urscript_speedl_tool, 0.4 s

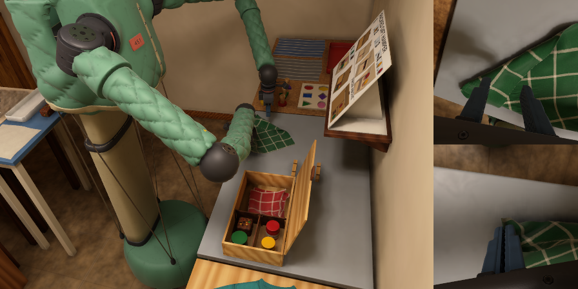R 33 1082 1209, -1 100 5, -8 -5 100, 2. L 155 1041 1432, -1 100 1, -8 1 -100, 40. Base. Camera 1129, -6 65 76, 100 10 0

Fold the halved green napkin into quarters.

speedl(in_tool([0.000, 0.001, 0.000, 0.00, 0.00, 0.00]), a=5) # right
rq_move(245) # right
speedl(in_tool([0.133, 0.187, 0.013, 0.03, 0.01, -0.42]), a=5) # left
rq_move(153) # left
set_base([0.000, 0.000, 0.002])
